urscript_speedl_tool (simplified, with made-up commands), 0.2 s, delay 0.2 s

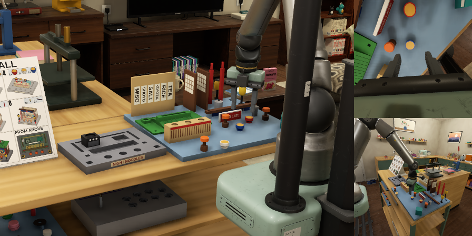R 232 601 1725, 0 100 -1, 93 0 -37, 52. Base. Camera 701, 1 35 94, 100 -4 0

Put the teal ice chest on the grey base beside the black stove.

speedl(in_tool([0.158, 0.204, 0.017, 0.01, -0.01, -0.26]), a=5)
rq_move(135)
set_base([0.000, 0.000, 0.00])
